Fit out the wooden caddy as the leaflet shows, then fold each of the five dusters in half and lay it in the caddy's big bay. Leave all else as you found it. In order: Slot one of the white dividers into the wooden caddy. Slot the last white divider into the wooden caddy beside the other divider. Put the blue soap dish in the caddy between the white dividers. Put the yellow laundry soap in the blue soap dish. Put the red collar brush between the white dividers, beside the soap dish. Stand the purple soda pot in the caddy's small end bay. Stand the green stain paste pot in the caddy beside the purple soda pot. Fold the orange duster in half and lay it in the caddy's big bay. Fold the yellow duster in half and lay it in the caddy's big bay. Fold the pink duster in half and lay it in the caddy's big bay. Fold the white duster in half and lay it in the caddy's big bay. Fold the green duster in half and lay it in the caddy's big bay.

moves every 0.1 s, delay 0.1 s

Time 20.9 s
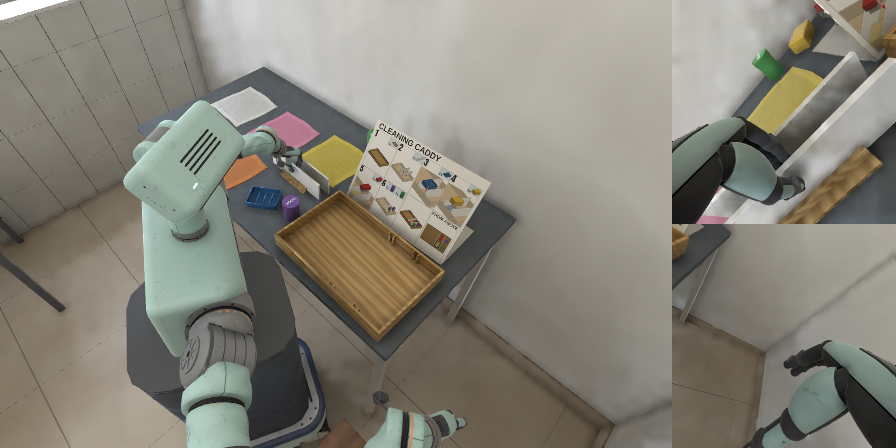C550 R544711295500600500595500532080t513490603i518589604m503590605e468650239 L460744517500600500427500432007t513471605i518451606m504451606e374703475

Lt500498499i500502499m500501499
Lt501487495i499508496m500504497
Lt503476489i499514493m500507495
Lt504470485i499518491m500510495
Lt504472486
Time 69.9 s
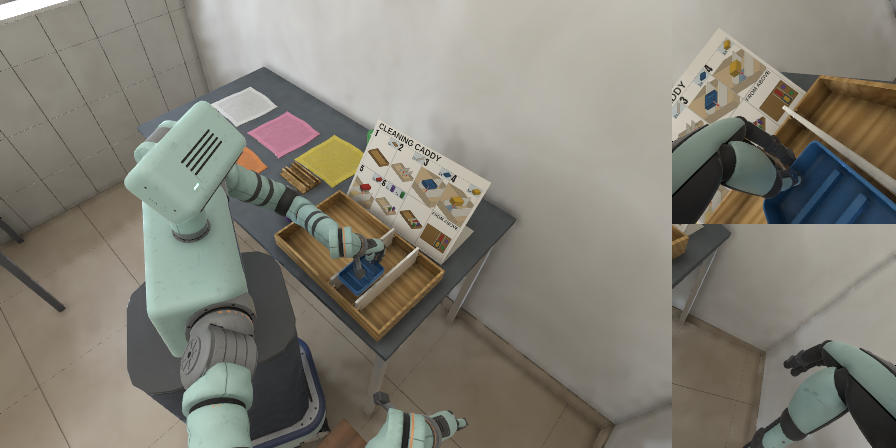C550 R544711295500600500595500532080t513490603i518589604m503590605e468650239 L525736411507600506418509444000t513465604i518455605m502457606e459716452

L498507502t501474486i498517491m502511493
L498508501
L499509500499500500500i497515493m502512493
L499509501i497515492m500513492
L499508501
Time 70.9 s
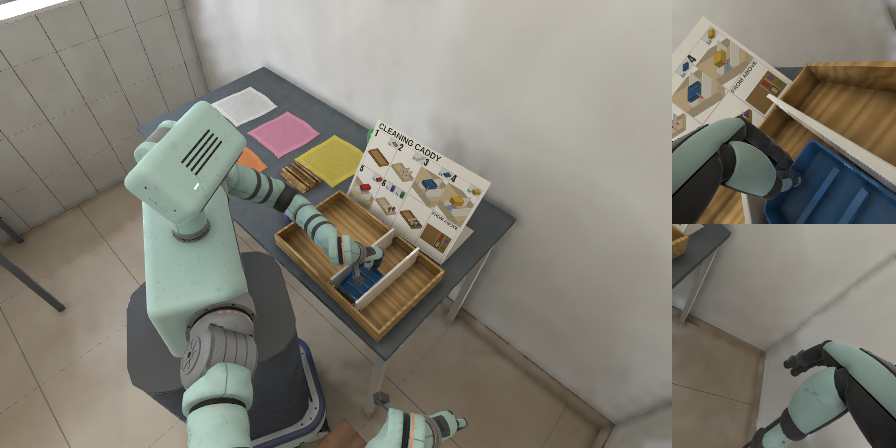C550 R544711295500600500595500532080t513490603i518589604m503590605e468650239 L524745411507600506417509445000t513466604i516456605m504458605e458716455

hold
hold
L499502500t500473486i498515493m501511494
L499507500e502498502
L499509501e502498503
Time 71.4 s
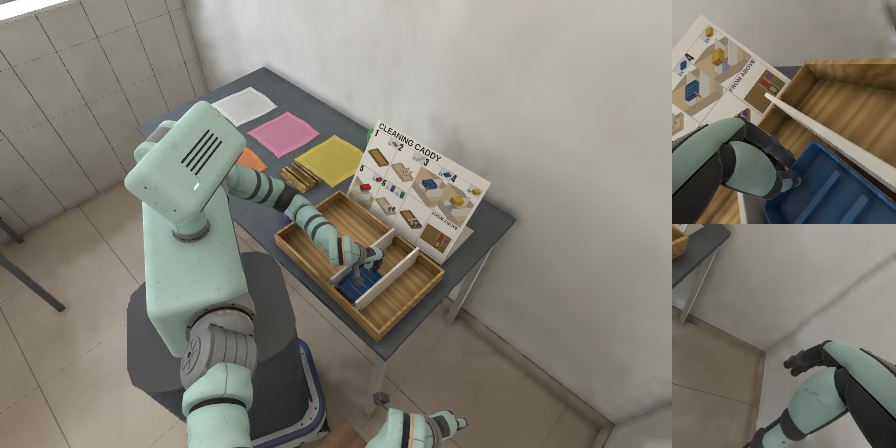C550 R544711295500600500595500532080t513490603i518589604m503590605e468650239 L525747411507600506417509445000t513466604i519456605m502458605e458715456

L499510501e500499502
L499510501m502510495e500500501
L498510500e500500501
L498509500m501511494
L499508501i497514493m498514491
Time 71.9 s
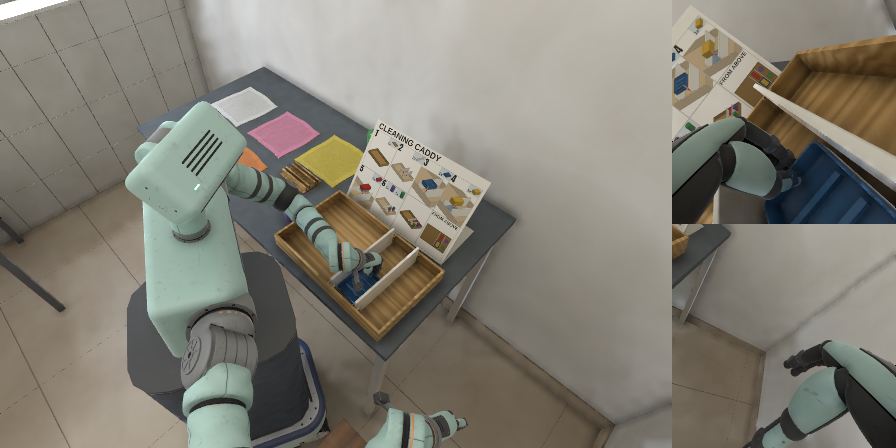C550 R544711295500600500595500532080t513490603i518589604m503590605e468651239 L525754411507600506417509445000t514466604i519456605m507457606e458715456

hold
L499500501
Lm500512492
hold
Lt500479490i497510495m500509495
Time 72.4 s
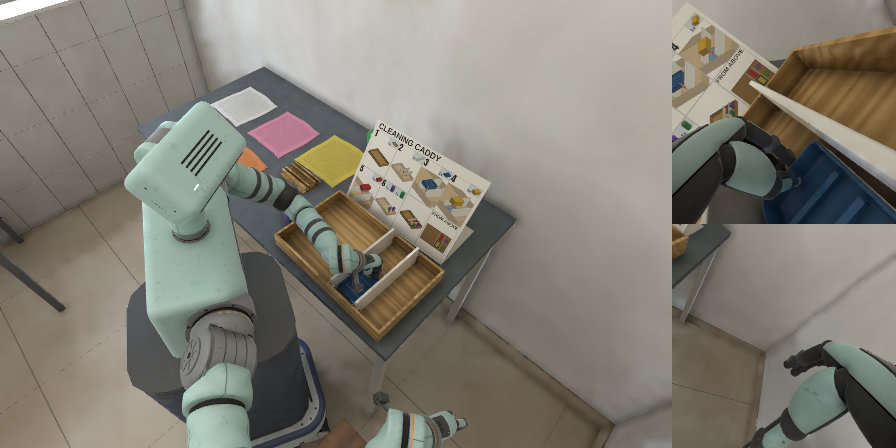C550 R544711295500600500595500532080t513490603i518589604m503590605e468651239 L525755411507600506417509445000t513466604i520456605m503458605e458715456

Lt500493498i499503499m501503499
Lt500501500i501500500m501500500
Lt501501500i501499500m503499500
Lt500502500i501498500m501498500
Lt500502500i500498500m501497500
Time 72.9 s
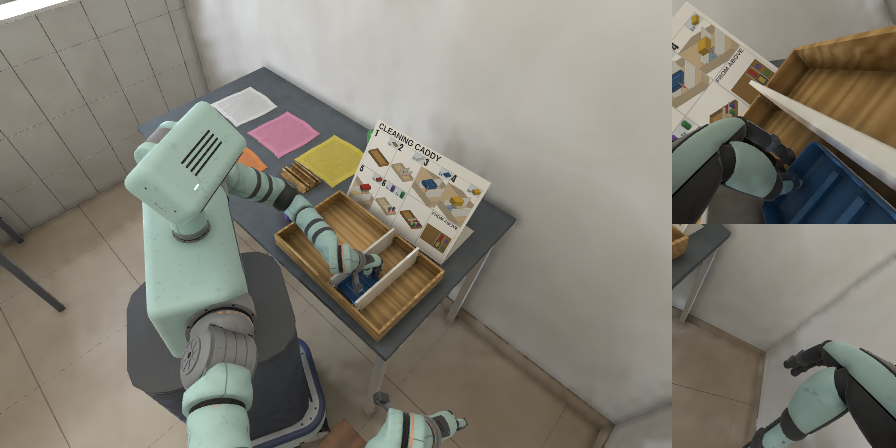C550 R544711295500600500595500532080t513490603i518589604m503590605e468651239 L525755411507600506417509445001t514469605i520454605m504456606e458715457

Lt500505500i500494500m501492500
Lt500508499i499491500m500490499
Lt499506499i499493500
Lt499503500i498496500
hold
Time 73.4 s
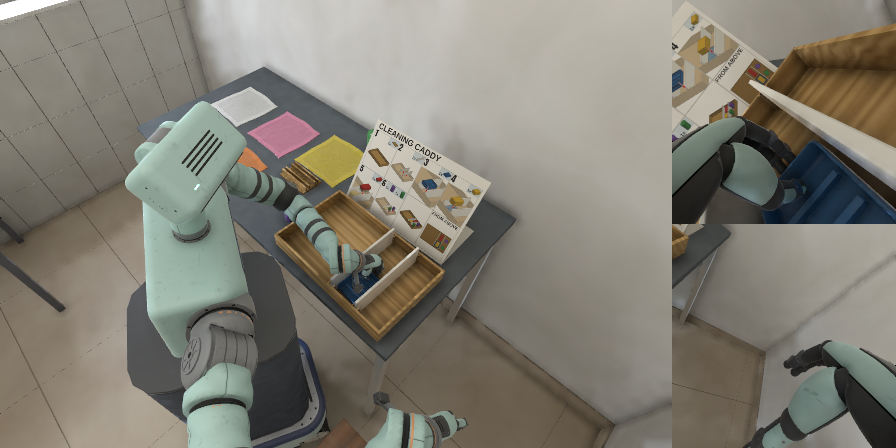C550 R544711295500600500595500532080t513490603i518589604m503590605e468651239 L525755411507600506417509445018t513476604i519446605m504445605e458715456

hold
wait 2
L499494500
L499488500
L499483501
L498478501
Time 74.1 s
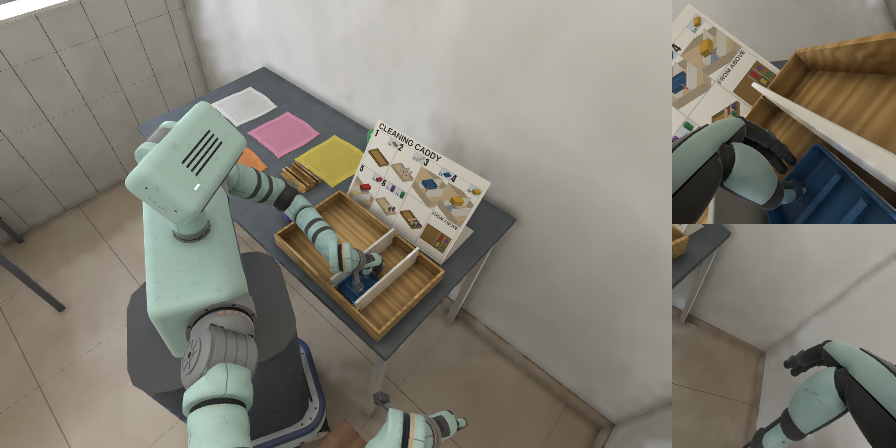C550 R544711295500600500595500532080t513490603i518589604m503590605e468651239 L525752411507600506417509445018t513476605i518446605m504445605e458715456

L498475502500501500500e503497501
L498474504500502500500
L497473509500505501500
L495473514500507502500
L494472519499510502500
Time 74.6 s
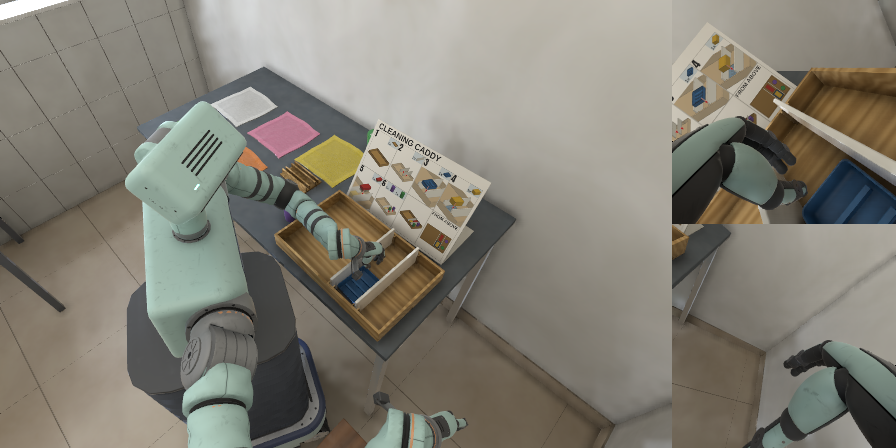C550 R544711295500600500595500532080t513490603i518589604m503590605e468651239 L524738414506600505414508450018t513476605i518446605m504445605e458713460

L494472523498512503500e496480532
L493474523498513503500
L493476522499512503500
L495479519499510502500
L496483515499508502500
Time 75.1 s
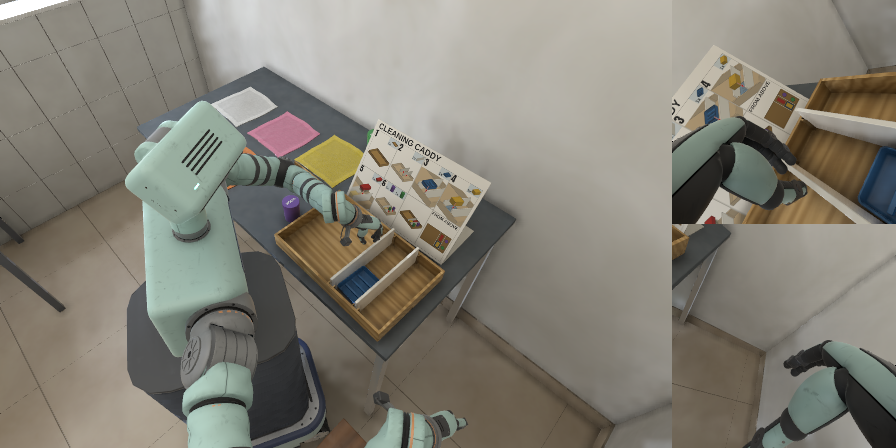C550 R544711295500600500595500532080t513490603i518589604m503590605e468651239 L521725425502600501405502470018t513476605i518446605m504445605e454703476

L496488511499506502500
L497491507499504501500
hold
hold
L499499501
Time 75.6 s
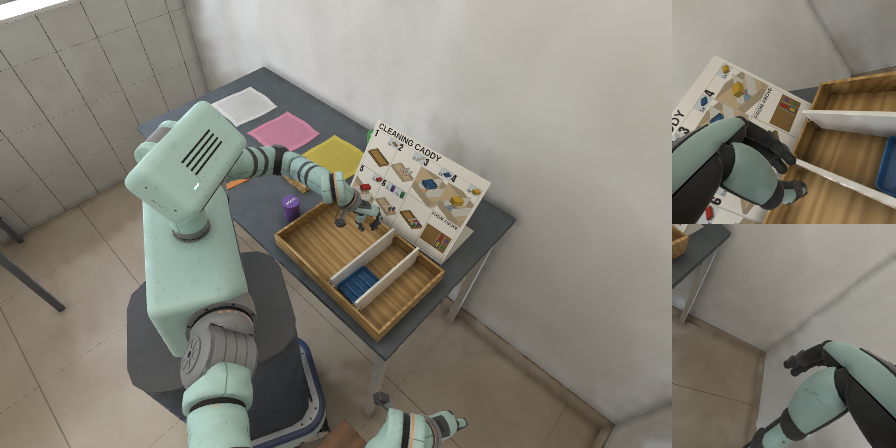C550 R544711295500600500595500532080t513490603i518589604m503590605e468651239 L520720429500600500403500478018t513476605i518446605m504445605e452700480

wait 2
B498502496
B494505488
B490509479
B487513470
B483517462
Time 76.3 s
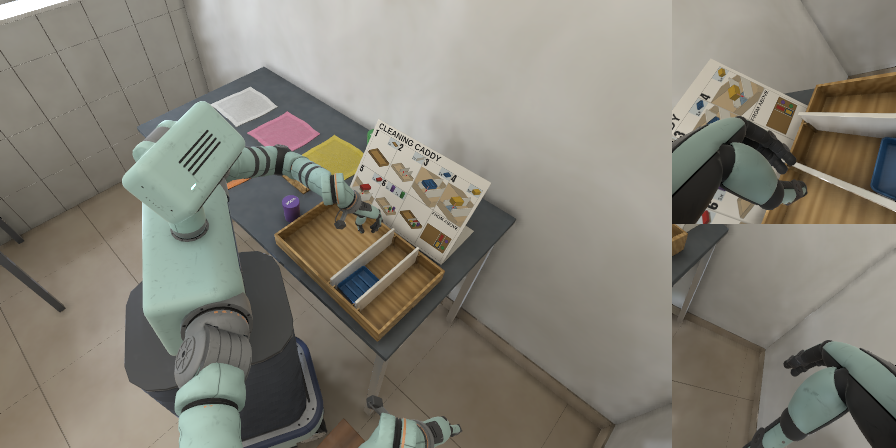C550 R537711291500600500596500527080t513490603i518589604m503590605e454651239 L519720426500600500402500482018t513476605i518446605m504445605e454700480

B480520455
B477523449
B474526442
B472529436
B470531431
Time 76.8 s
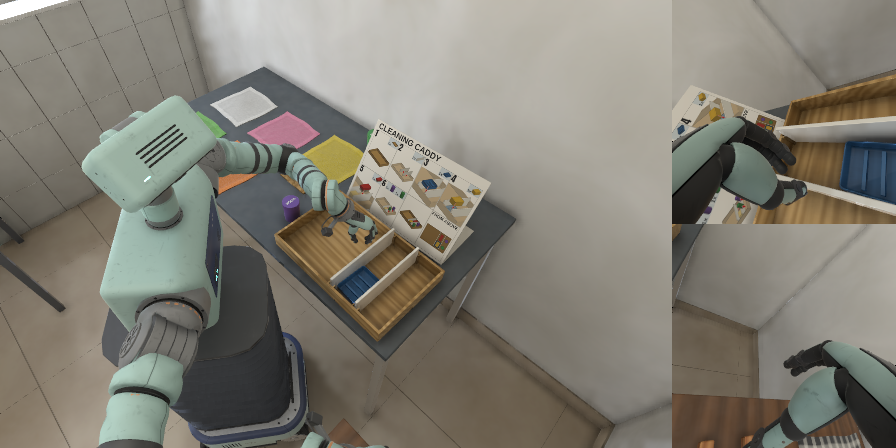C550 R504711279500600500600500508080t513490603i518589604m503590605e411651245 L513720415500600500400500502018t513476605i518446605m504445605e461700481

B468533427
B466535423
B466537421
B466537421
B465536420
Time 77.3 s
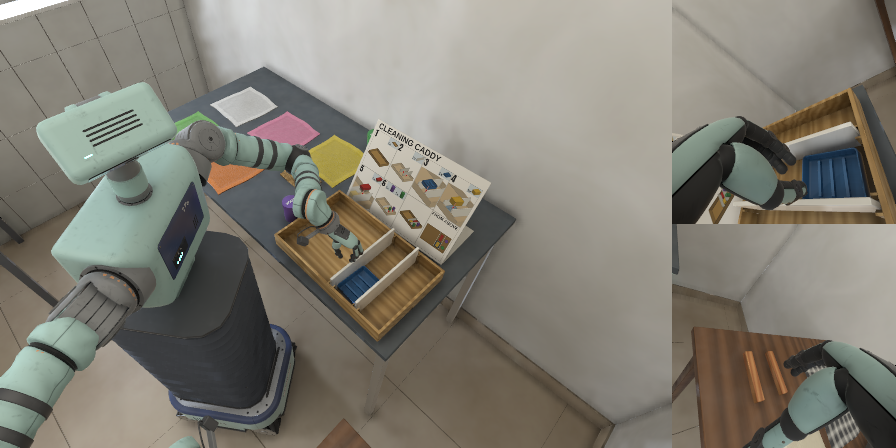C550 R453711274500600500598500479080t513490603i518589604m503590605e354651269 L501720402500600500405500531018t513476605i518446605m504445605e470700479

B465536421
B466536422
B468535425
B469533429
B470530433
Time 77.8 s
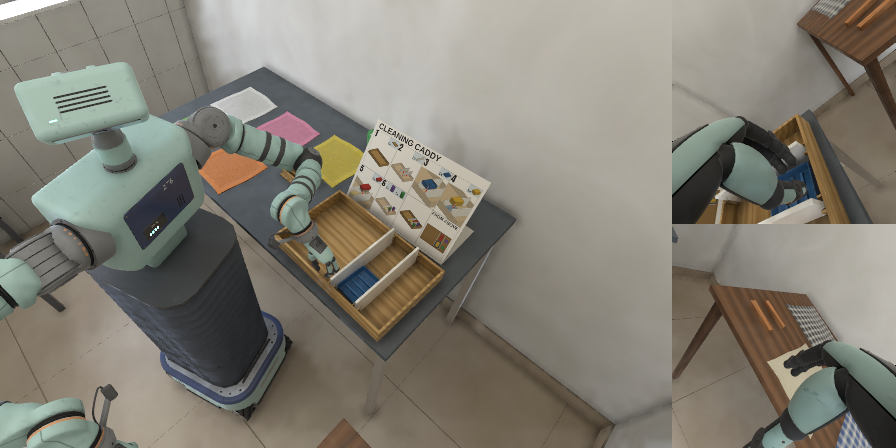C550 R401711284500600500587500451080t513490603i518589604m503590605e305650308 L485720392500600500418500558018t513476605i518446605m504445605e478700475

B473528438
B476526444
B478522450
B481518457
B484516465
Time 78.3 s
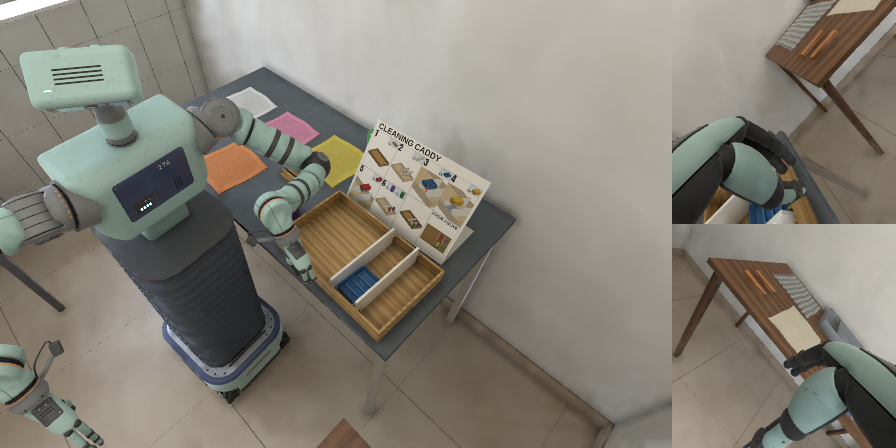C550 R366711301500600500574500433080t513490603i518589604m503590605e279651343 L472720388500600500433500574018t513476605i518446605m504445605e483700471

B488512474
B492508482
B496504490
hold
hold
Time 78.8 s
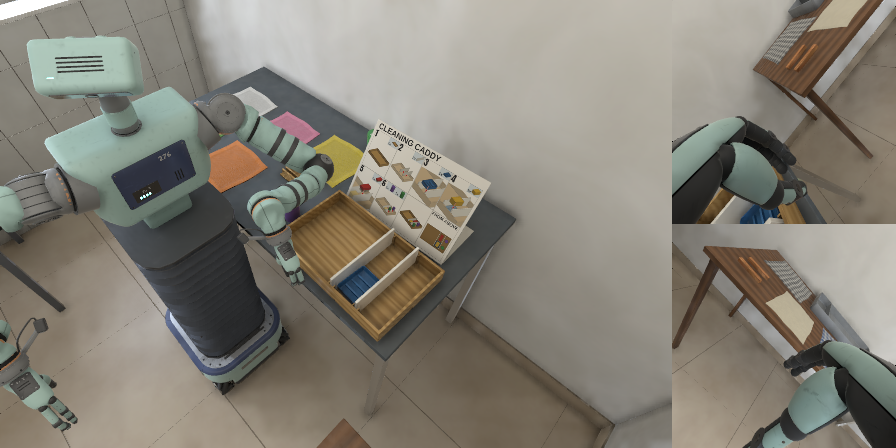C550 R355711309500600500569500427080t513490603i518589604m503590605e273651354 L467720387500600500439500579018t513476605i518446605m504445605e485700469

hold
hold
hold
hold
hold
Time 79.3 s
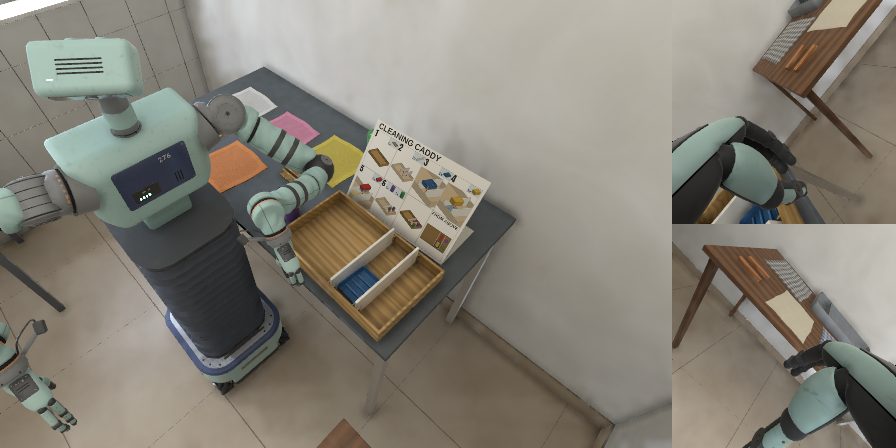C550 R355711308500600500569500427080t513490603i518589604m503590605e273651354 L467720387500600500439500579018t513476605i518446605m504445605e485700469

hold
Li500499500
Lt500507501i500491501m500497501
Lt500524501i500472499m499481501
Lt498541494i500457492m499465497
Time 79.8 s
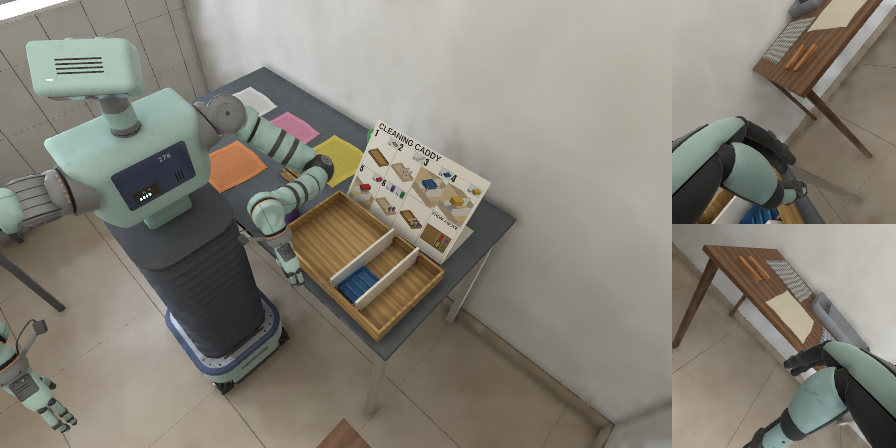C550 R355711308500600500569500427080t513490603i518589604m503590605e273651354 L467720387500600500439500579024t512479605i518441606m504444605e485700469

Lt500547485i500456485m500454489
Lm500462486
Lt501519488i500484490
Lt501507494m500489493
Lt501503497
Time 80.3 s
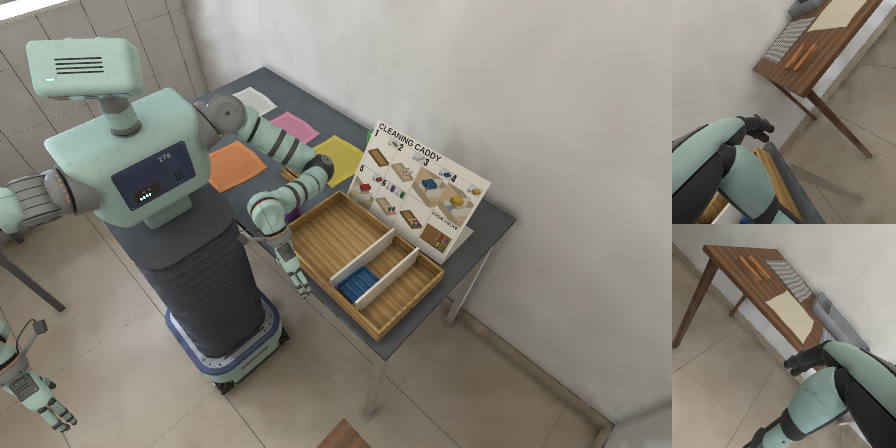C550 R355711308500600500569500427080t513490603i518589604m503590605e273651354 L467720387500600500439500579080t512529591i518391591m503392593e485700469

L500499502t500498501i500504503m500504503
L503499506t500495504i500506505
L506499511500499500500m500506504
L510499516500498500500i500506504m500505504
L513500521500497500500
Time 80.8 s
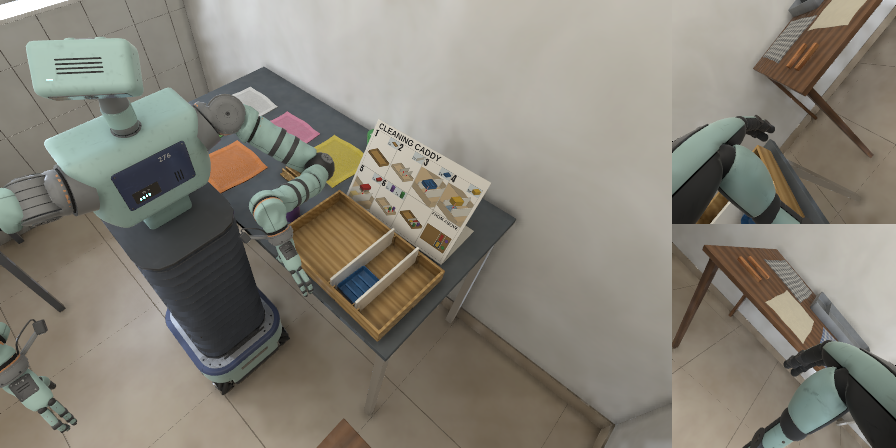C550 R355711308500600500569500427080t513490603i518589604m503590605e273651354 L469720390500600500438500578080t513527593i518395595m503395596e485699474

L517500528500497500500t500499501
L522501533500496500500t500498501
L525501537500495500500t500497502
L526501540500496500500t500498501i500503501m500502500
L526501541500496500500t499500500i499500500m501500500
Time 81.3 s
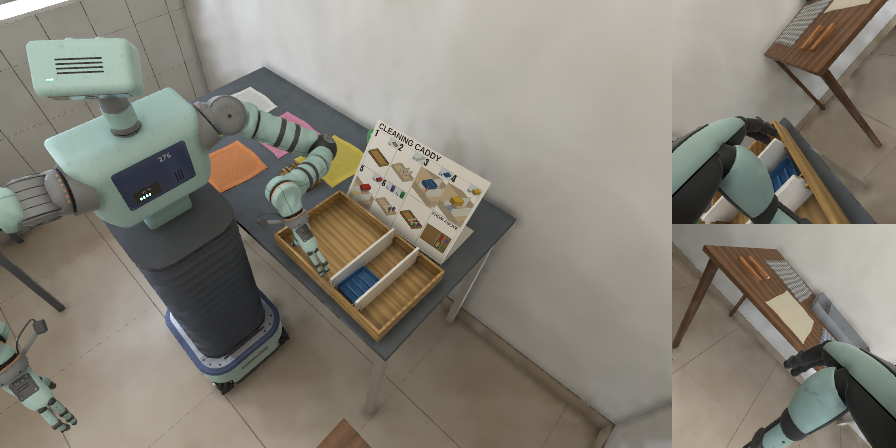C550 R355711308500600500569500427080t513490603i518589604m503590605e273651354 L481721407500600499432500574080t513523596i518399597m503398598e487694497

L527501541501495500500t500499501i500501501m500501501
L527501541501495500500t500492504i500505502m500503501e490481544
L526502541500495500500t500499500i500499500m500499500
L524502542500494500500t500501499m500499499
L521501544500494499500
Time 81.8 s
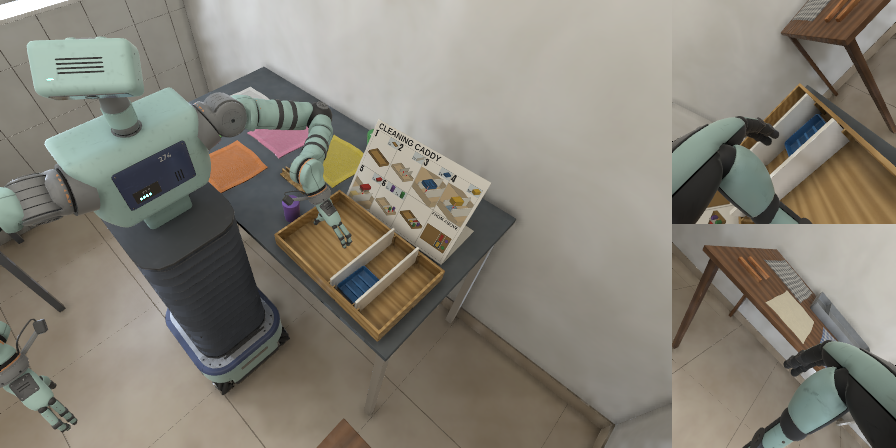C550 R356711308500600500569500427080t513490603i518589604m503590605e273651354 L496723429499600499426500567080t513519598i518401598m503400599e481682522

L518501545501494499500
L514501546501494500500e476476535
L509501548500493500500e469486534
L504501549500492500500
L499501549501492500500
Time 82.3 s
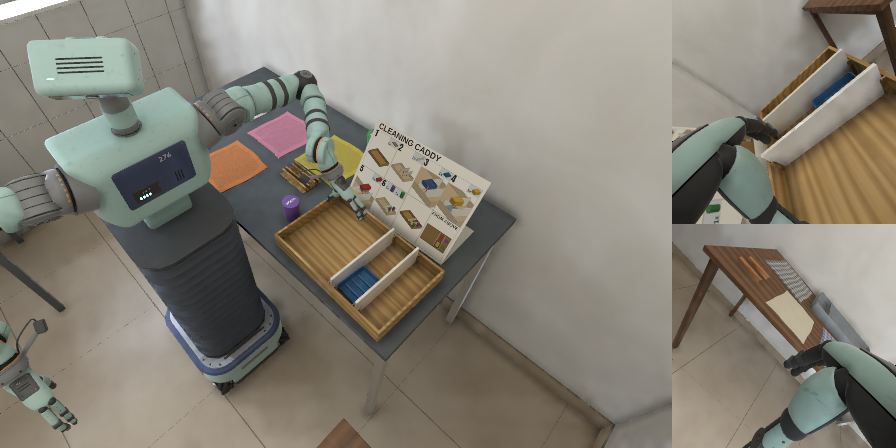C550 R356711308500600500569500427080t513490603i518589604m503590605e273650354 L504723454500600499418500558080t513522596i518399597m503399598e465671542

L494501549501493500500
L490501548501492500500
L487501548501492500500
L484501547501492500500e446506519
L483501546501492500500e443517511
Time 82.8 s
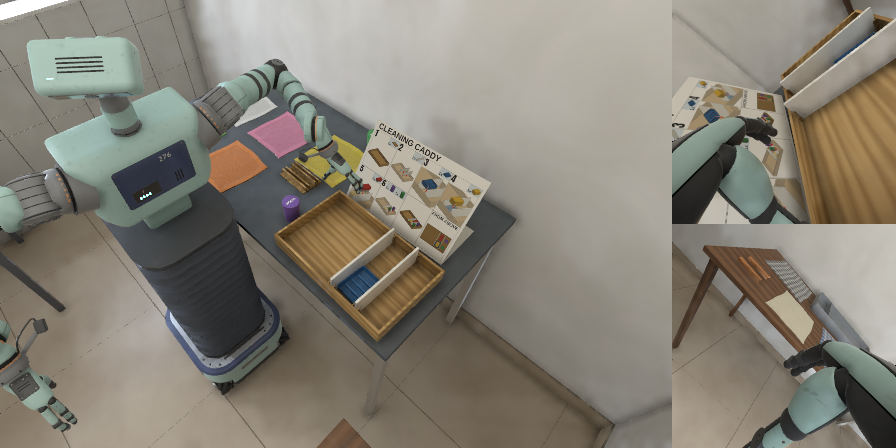C550 R355711309500600500569500427080t513490603i518589604m503590605e273651354 L500724481500600499411500546080t513522596i518399597m503399598e438673556

L483501546501492500500e439526504
L484501546500492500500e439530496
L487501547500492501500e445533489
L491502547501492501500e455533484
L497502547501491501500e468529483
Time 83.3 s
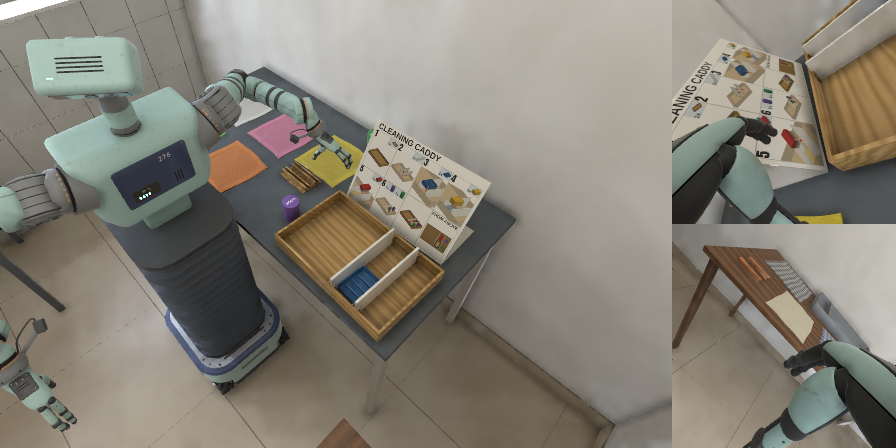C550 R355711309500600500569500427080t513490603i518589604m503590605e273651354 L492724507501600499405501532080t513522596i518399597m503399598e407688554

L502502547500491501500e480518488
L507502547500491501500e492516490
L512502546500491501500e501512494
L517502543500492501500e509504500
L522502540501493500500e518500503
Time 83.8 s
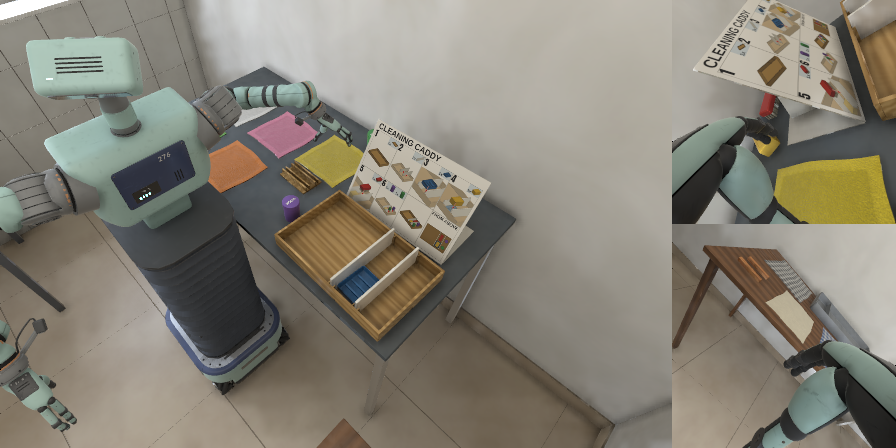C550 R355711309500600500569500427080t513490603i518589604m503590605e273650354 L496724534500600499401500516080t513522596i518399597m503399598e404694551

L531503533501494500500e527502503
L538504525500496500500e536503502
L540505515e539503500
L539505508501499500500
L533504504
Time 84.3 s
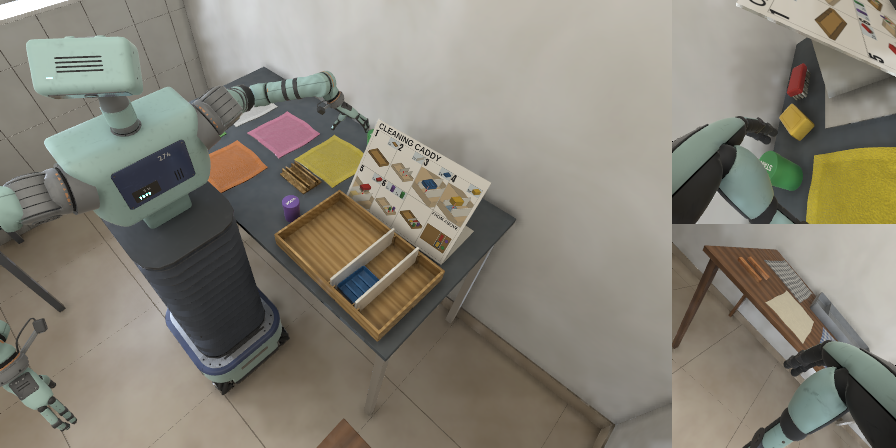C550 R355711309500600500569500427080t513490603i518589604m503590605e273650354 L515726548500600499400500509080t513522596i518399597m503399598e422694552

L526503502
L518502501
L512501501
hold
L501500499
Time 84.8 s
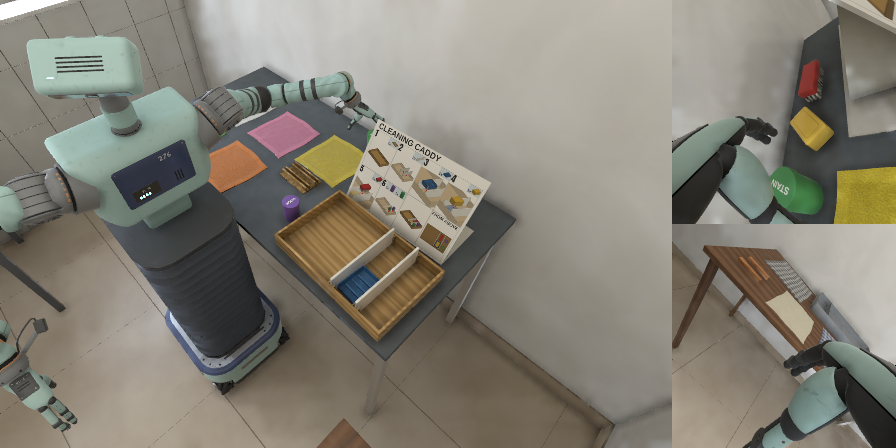C550 R355711309500600500569500427080t513490603i518589604m503590605e273650354 L526727550500600500400500509080t513522596i518399597m503399598e431694550

hold
hold
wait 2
L500499499
L500499498
hold
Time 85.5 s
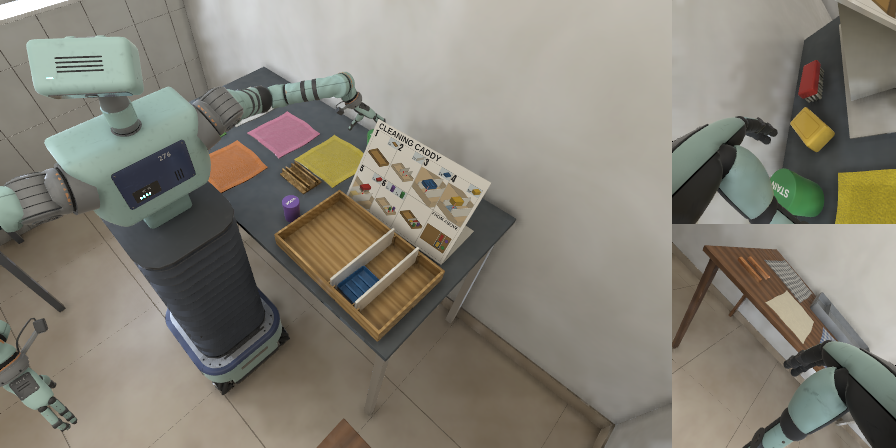C550 R355711309500600500569500427080t513490603i518589604m503590605e273650354 L526728550500600500400500509080t513522596i518399597m503399598e431694550

hold
hold
L504501499
L509504498
L515507497
L520509496
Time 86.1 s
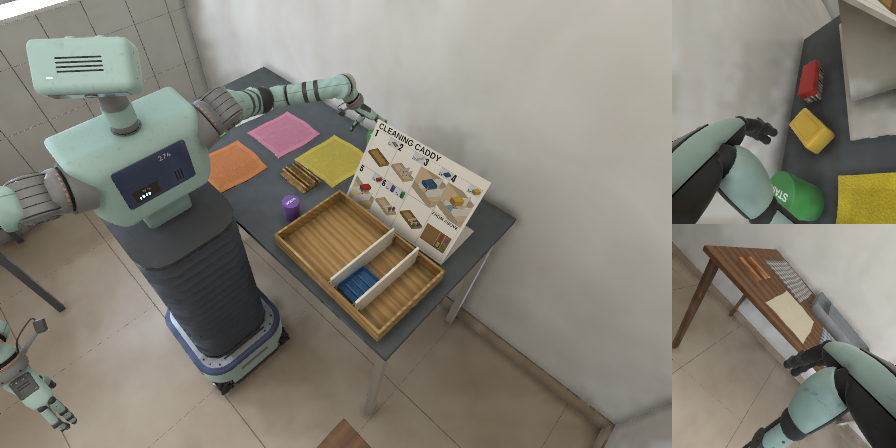C550 R355711309500600500569500427080t513490603i518589604m503590605e273650354 L529729549500600500400500509080t513522596i518399597m503399598e435695549

L523511495
L525512494500499500500
L526513493
L524512493
L522511493
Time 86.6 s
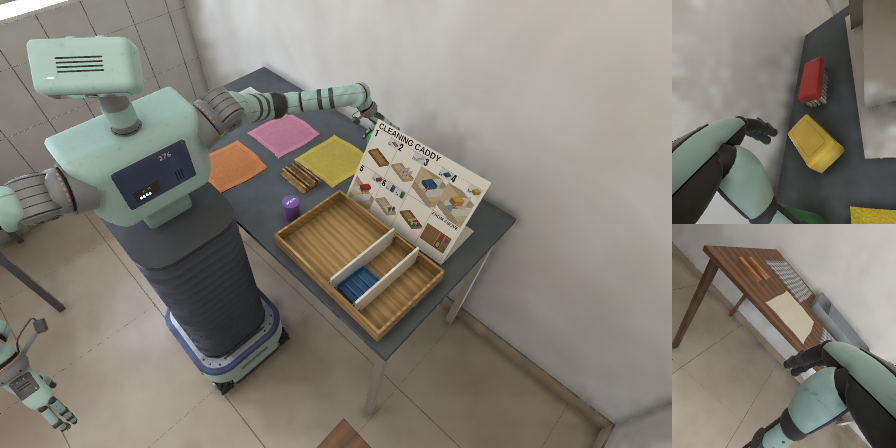C550 R356711309500600500569500427080t513490603i518589604m503590605e273650354 L542737546499600499400499508080t513522596i518399597m503399598e449697542

L521511492
L521511491
L520511491
L518511492
L516511493
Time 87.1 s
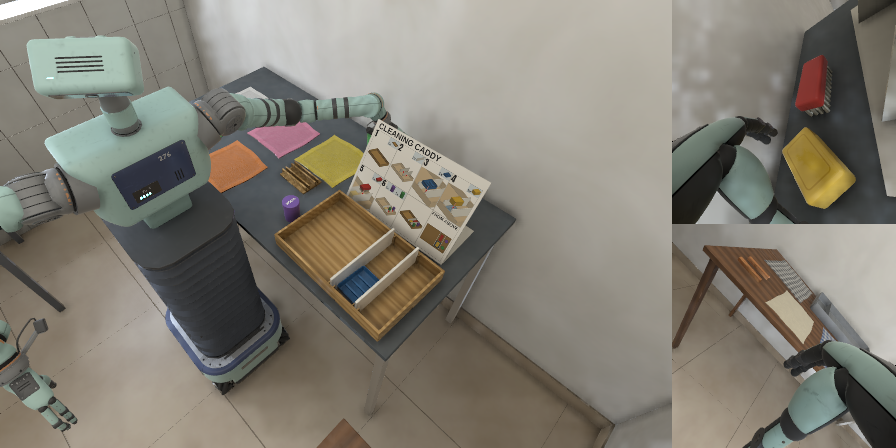C550 R356711309500600500569500427080t513490603i518589604m503590605e273650354 L554744541499600499400499508080t513522596i518399597m503399598e461698534

L511511495
L506512497
L502512499
L499512500
L499511500
